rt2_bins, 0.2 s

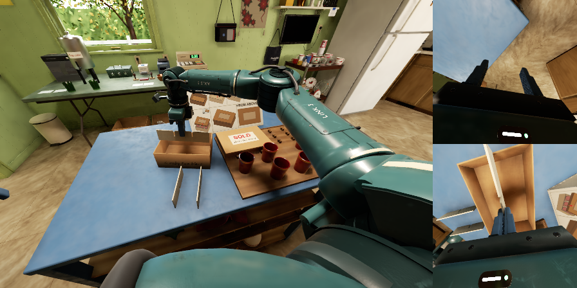R 589 -131 132, 2 4 -100, 87 -49 0, 2. L 445 327 198, 27 0 -96, -24 97 -7, 68. Base. Head -27 40. Camera 105 -39 474, 68 -35 -65, -45 -89 0

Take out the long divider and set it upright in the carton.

0 127 126 124 129 128 128 254 128 128 128 128 128 128 97 128 128 128 128 128
